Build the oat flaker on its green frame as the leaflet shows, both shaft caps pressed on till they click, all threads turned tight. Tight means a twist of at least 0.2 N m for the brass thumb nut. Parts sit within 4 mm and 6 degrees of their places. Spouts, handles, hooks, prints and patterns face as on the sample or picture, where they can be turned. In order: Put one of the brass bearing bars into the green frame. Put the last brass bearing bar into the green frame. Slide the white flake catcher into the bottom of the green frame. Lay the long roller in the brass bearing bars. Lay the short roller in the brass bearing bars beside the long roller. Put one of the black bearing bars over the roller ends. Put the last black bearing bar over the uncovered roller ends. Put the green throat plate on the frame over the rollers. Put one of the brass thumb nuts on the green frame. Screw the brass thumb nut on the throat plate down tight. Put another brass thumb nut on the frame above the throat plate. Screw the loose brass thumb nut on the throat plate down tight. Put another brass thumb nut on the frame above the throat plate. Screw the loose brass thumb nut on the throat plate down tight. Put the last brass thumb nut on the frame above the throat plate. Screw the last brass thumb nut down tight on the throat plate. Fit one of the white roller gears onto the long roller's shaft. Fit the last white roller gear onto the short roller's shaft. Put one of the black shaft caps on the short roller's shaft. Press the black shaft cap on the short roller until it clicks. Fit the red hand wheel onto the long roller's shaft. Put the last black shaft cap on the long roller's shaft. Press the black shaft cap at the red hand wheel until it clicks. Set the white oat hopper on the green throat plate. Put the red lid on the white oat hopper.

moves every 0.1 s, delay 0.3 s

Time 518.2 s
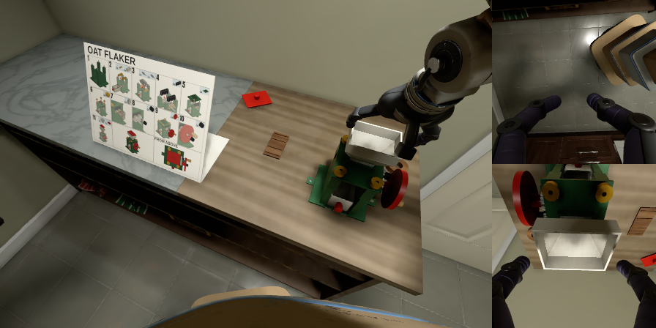C553 R565573328518590540410499544104t500439646i500560647e596486289 L395573288498600501588502452030t500524646i500477646e365497246

R515473461486512510500e519493468 Le501498500
R515502459486512509500e523507482
R513528464486512508500e526522501 L501498499
R510543477487510506500
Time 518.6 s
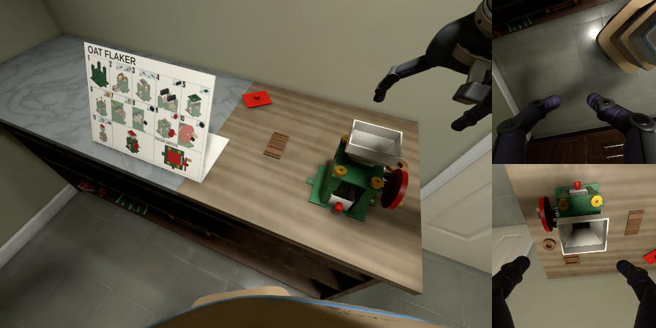C553 R567554320511596524417496555104t500439646i500560647e603479275 L387572289496600502579505439030t500524646i500477646e364496242

R506543487490508505500
R503535491493505503500
R502524493496503502500
R501511495
